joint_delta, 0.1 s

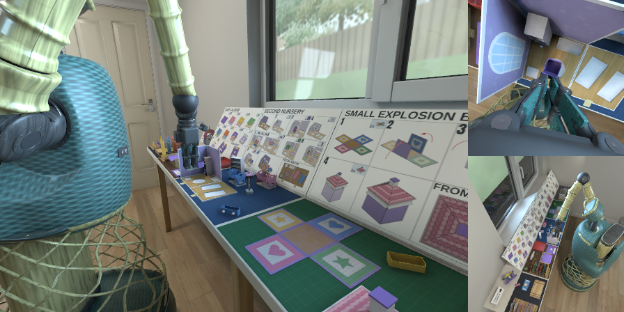R joints 147 1 50 136 -43 -24 54, 387 116 81, -5 16 -99, 49 -86 -16, 6. Torso joints 441. Camera 567 -686 304, -2 97 -24, 100 1 -5

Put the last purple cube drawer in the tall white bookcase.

R491459512484507529522498
